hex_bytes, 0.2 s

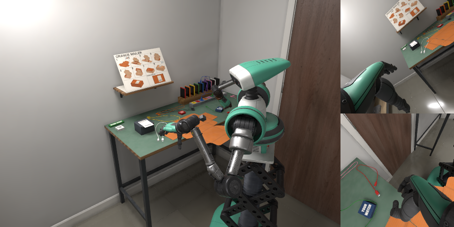R 410 778 1818, 3 68 73, 79 43 -44, 14, tips 17 26 107, 17 67 108, 7 43 74, -10 40 66, -21 39 59. L -15 634 1059, -17 96 21, 60 27 -75, 96, tips 15 12 123, 21 -106 124, 4 -106 125, -13 -107 122, -28 -104 102. Base. Camera 1763, -2 42 91, 100 4 0

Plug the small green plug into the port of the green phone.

84E66084F93299EAE2DB2800800800800800800800800800800800800800800800800800800800800800000800800800800800800800800800800800800800800800800800800
